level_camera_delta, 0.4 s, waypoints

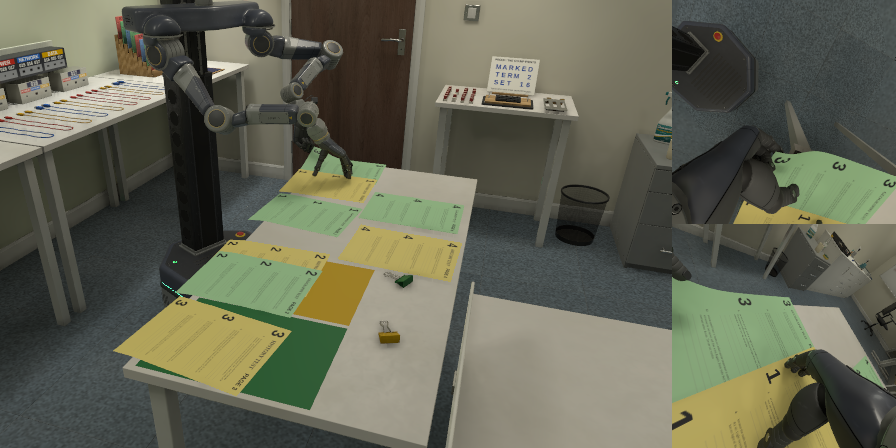R 1 708 1793, -10 99 -11, 94 13 31, 96, tips 15 -12 123, 21 106 124, 4 107 125, -12 107 122, -28 104 102. L -48 684 1991, 65 44 -62, 31 -90 -31, 21, tips 15 -22 125, 15 -72 126, 6 -44 74, -10 -40 66, -22 -39 60. Base. Camera 1490, 1 45 89, 100 -3 0

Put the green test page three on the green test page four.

R498497496500500501500t500500500i500500500m500500501l500500500 L497509503500500500487t500491500i500510500m500500501r500500500l500500500 B500500500
